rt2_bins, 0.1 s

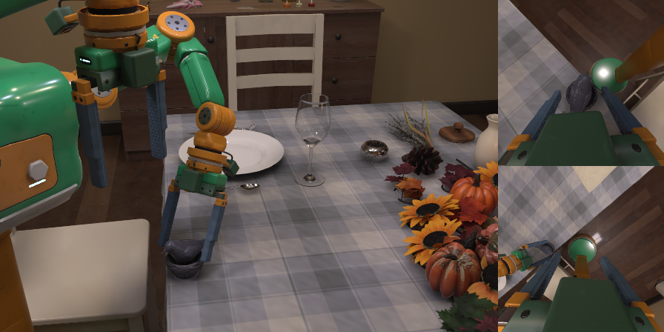R 327 47 315, 0 0 -100, 0 -100 0, 80. L 233 219 52, 7 -49 -87, -99 -12 -1, 80. Camera 749 -297 577, -53 72 -45, 81 59 0

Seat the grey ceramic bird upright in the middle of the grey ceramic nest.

0 128 128 128 128 128 128 0 128 130 138 128 128 128 0
